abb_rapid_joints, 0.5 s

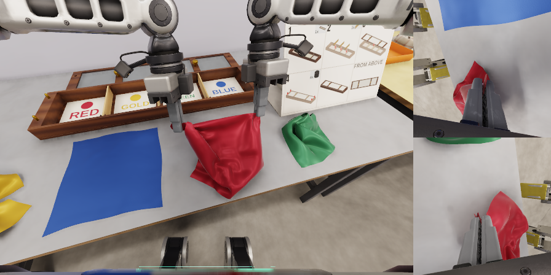R joints 106 26 -109 84 120 -97 -51, 422 -134 130, -37 -9 -93, -90 -24 38, 2. L joints 106 27 -106 96 125 -84 -36, 370 66 129, -37 -9 -93, 92 -19 -34, 3. Torso joints 327. Base. Head 0 52. Camera 115 0 413, 61 0 -79, 0 -100 0
T_ROB_R: MoveAbsJ [105.6,25.9,-109.0,84.1,119.7,-96.9,-50.5], vmax, fine, tool0;
T_ROB_R: g_MoveTo 1.9;
T_ROB_L: MoveAbsJ [105.6,26.5,-106.1,96.4,124.9,-84.2,-36.5], vmax, fine, tool0;
T_ROB_L: g_MoveTo 2.5;
Set_torso [326.8];
Set_base [0.0,0.0,0.0];
Set_head [0.0,52.1];

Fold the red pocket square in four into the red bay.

T_ROB_R: MoveAbsJ [99.4,18.9,-110.7,70.1,116.1,-94.0,-57.7], vmax, fine, tool0;
T_ROB_R: g_MoveTo 1.5;
T_ROB_L: MoveAbsJ [98.9,24.5,-107.0,86.1,119.3,-84.1,-49.9], vmax, fine, tool0;
T_ROB_L: g_MoveTo 0.9;
Set_head [0.2,52.0];
